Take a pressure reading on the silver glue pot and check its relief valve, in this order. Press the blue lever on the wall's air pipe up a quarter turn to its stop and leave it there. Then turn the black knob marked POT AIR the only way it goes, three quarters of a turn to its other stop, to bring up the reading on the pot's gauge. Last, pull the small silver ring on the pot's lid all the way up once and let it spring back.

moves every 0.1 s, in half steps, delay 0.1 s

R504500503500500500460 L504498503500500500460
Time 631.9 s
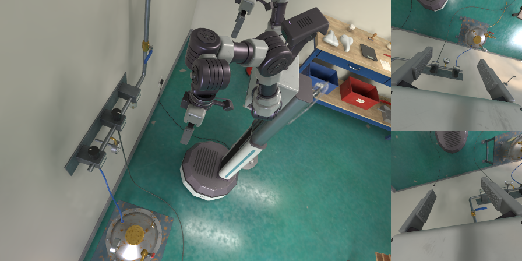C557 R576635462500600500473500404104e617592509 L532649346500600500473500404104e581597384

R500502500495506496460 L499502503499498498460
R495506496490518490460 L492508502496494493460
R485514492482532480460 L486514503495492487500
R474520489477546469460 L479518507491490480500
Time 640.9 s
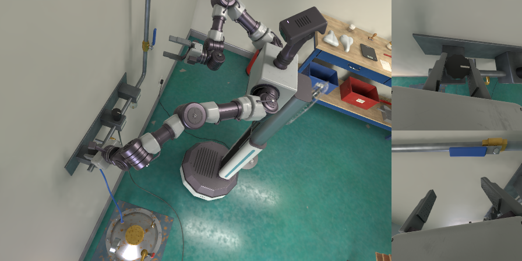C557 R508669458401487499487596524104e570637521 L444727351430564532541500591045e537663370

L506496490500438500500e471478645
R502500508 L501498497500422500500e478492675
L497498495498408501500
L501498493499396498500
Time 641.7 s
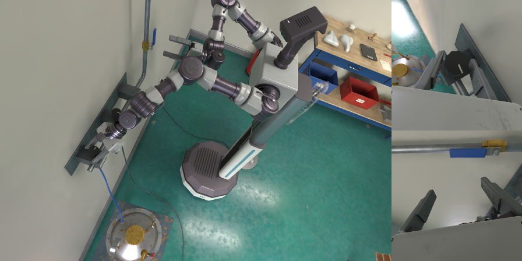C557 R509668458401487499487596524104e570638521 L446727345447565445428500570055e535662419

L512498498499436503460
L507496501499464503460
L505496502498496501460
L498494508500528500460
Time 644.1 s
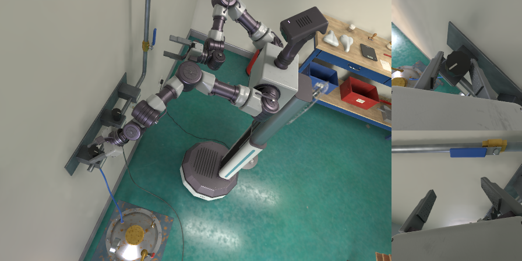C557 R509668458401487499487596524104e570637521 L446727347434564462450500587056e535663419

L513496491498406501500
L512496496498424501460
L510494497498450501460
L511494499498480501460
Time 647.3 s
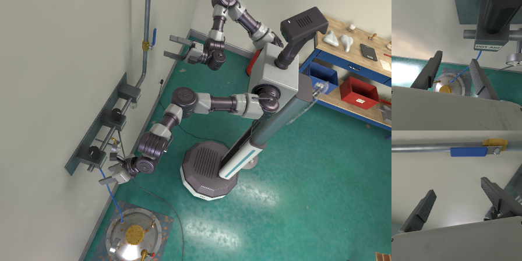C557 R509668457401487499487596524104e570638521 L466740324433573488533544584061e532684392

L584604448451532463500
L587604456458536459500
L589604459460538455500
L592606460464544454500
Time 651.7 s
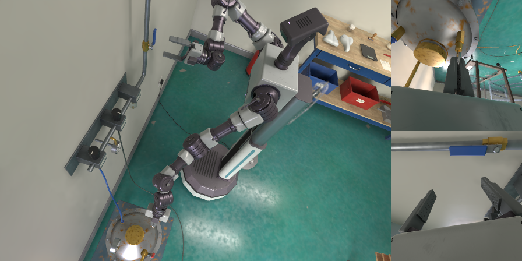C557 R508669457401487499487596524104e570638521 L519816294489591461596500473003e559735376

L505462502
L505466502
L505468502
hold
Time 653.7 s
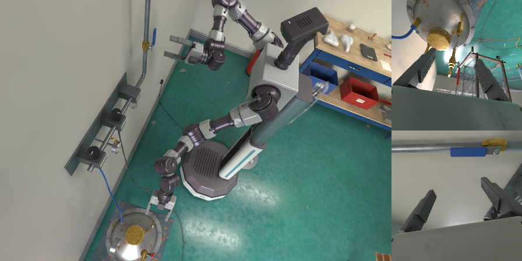C557 R509668458401487499487596524104e570638521 L522794302487587453596501474097e557737391

hold
L505496504
hold
hold
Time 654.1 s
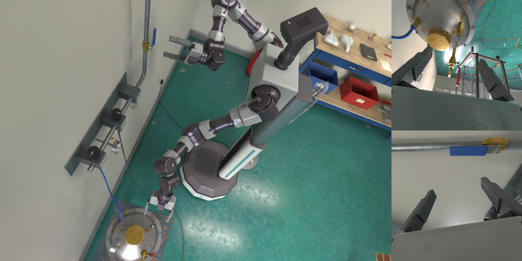C557 R509668458401487499487596524104e570638521 L522794302487587453597501474104e557737391

hold
hold
hold
hold
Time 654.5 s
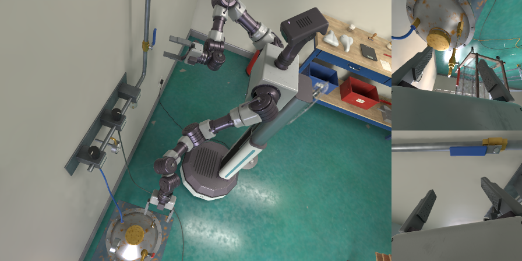C557 R508668458401487499487596524104e570638521 L522794302487587453597501474104e557737391

hold
hold
hold
hold
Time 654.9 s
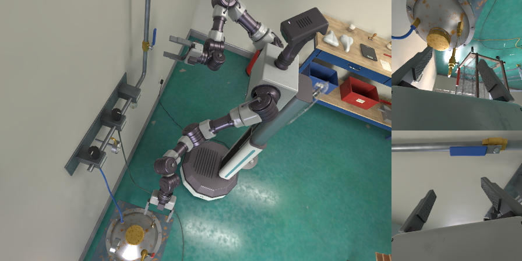C557 R509668458401487499487596524104e570638521 L522794302487587453597501474104e557737391

hold
hold
hold
hold
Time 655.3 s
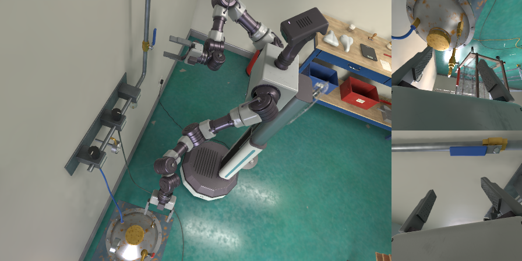C557 R509668458401487499487596524104e570638521 L522794302487587453597501474104e557737391

done
